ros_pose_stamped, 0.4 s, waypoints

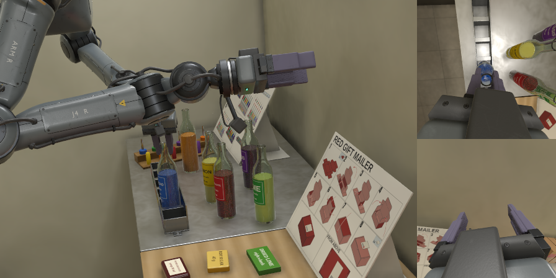R 459 -365 544, 99 -13 3, -13 -87 47, 94. L 231 253 214, 8 34 -94, 97 -24 0, 25. Base. Camera 128 -1399 788, 13 94 -32, 98 -17 -9
right_pose: {position: {x: 0.4594, y: -0.3653, z: 0.5441}, orientation: {x: 0.684, y: 0.122, z: 0.684, w: 0.220}}
right_gripper: {position: 0.0940}
left_pose: {position: {x: 0.2305, y: 0.2528, z: 0.2139}, orientation: {x: -0.774, y: -0.608, z: -0.140, w: 0.110}}
left_gripper: {position: 0.0252}
base: {forward: 0.0000, left: 0.0000, turn_left: 0.000}

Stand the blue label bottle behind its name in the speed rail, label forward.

right_pose: {position: {x: 0.4595, y: -0.3652, z: 0.5441}, orientation: {x: 0.684, y: 0.122, z: 0.684, w: 0.220}}
left_pose: {position: {x: 0.2305, y: 0.2528, z: 0.2139}, orientation: {x: -0.773, y: -0.608, z: -0.140, w: 0.109}}
left_gripper: {position: 0.0442}
